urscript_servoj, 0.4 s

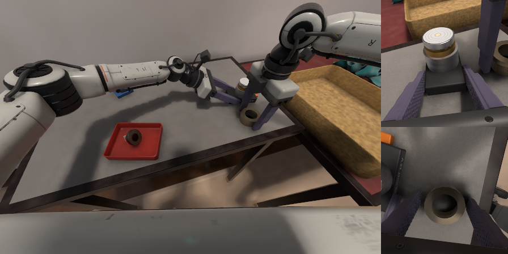R joints 104 49 -98 109 -81 90 -44, 432 -215 19, 0 0 -100, -97 -24 0, 82. L joints 85 11 -99 67 -37 32 -64, 549 -184 18, 6 -88 -47, -100 -7 0, 66. Torso joints 251. Camera 143 -1 361, 59 -1 -81, -2 -100 0
servoj([1.8176, 0.8576, -1.7100, 1.9053, -1.4060, 1.5660, -0.7762]) # right
rq_move(91) # right
servoj([1.4848, 0.1851, -1.7263, 1.1691, -0.6371, 0.5664, -1.1175]) # left
rq_move(124) # left
set_torso([0.251])

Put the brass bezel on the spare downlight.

rq_move(164) # right
servoj([1.4828, 0.1851, -1.7260, 1.1678, -0.6374, 0.5657, -1.1186]) # left
rq_move(151) # left
